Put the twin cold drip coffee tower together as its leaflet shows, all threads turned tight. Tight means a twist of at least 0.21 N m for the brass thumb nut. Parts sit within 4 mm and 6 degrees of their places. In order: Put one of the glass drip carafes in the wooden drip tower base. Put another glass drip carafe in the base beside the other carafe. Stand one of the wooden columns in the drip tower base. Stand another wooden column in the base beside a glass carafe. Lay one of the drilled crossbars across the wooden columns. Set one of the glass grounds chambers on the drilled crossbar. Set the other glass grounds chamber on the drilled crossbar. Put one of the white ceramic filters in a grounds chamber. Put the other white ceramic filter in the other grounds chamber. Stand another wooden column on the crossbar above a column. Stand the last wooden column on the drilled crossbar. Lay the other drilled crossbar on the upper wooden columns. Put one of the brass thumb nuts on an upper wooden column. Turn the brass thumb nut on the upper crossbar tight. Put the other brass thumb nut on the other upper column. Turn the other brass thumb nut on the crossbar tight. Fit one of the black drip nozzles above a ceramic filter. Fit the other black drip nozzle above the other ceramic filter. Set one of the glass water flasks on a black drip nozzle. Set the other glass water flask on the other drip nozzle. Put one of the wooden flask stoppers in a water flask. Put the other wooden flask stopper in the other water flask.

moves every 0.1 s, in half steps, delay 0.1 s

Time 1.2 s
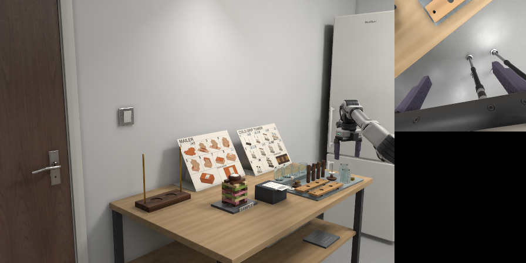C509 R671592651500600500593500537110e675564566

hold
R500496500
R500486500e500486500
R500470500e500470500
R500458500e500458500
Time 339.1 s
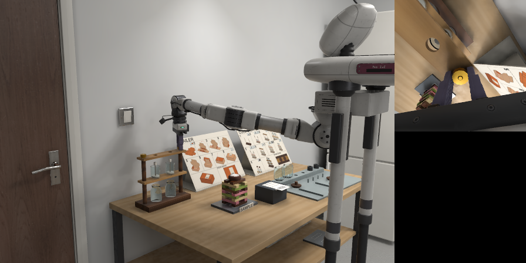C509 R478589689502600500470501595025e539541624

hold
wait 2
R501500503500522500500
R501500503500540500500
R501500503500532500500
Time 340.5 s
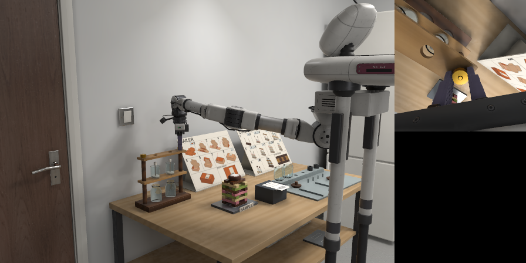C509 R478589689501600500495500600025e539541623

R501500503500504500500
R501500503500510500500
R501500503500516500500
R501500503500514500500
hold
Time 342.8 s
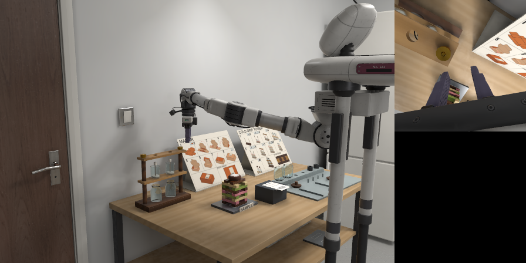C509 R491580695498600501512500599038e539536620

R602496547500520504500
R602496547502520505500
R602498547502522505508
R601498545503522503500
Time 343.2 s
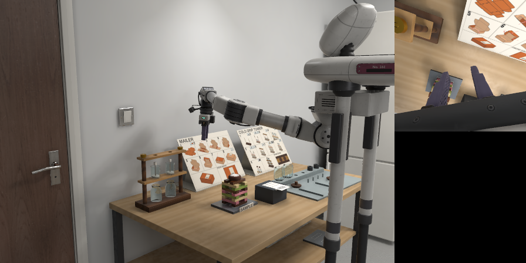C509 R512579706494600502527500596038e539534618

R602500547503522503500
R602500547503520503500
R602502547502520505500
R602502547502522505500
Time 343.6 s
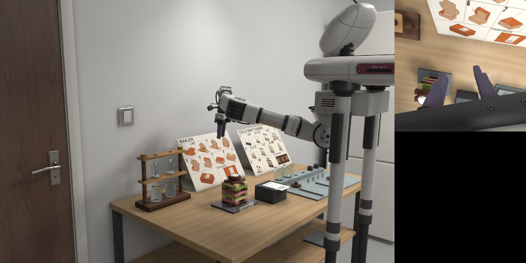C509 R533579716491599505542499591046e540532622

R602504547503522503500
R602504547503520503500
R602508547503522503500
R602512547503522503500
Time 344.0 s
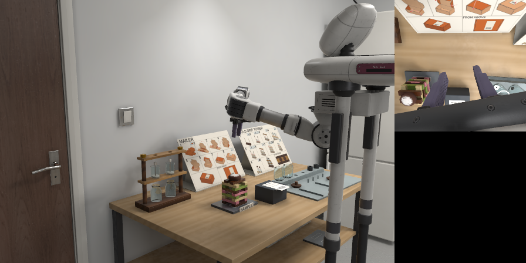C509 R554580726488599509556500583046e543531631

R600516547505522504500
R600522547505520504500
R598528546505520504500
R596534545505522504500
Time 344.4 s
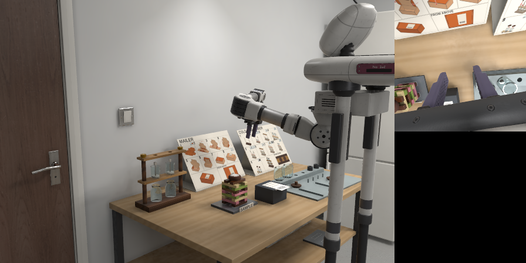C509 R575584736486598513568500574046e548532643

R596538545505522504500
R596538545505522504500
R596538545506520502500
R597536543506520502500
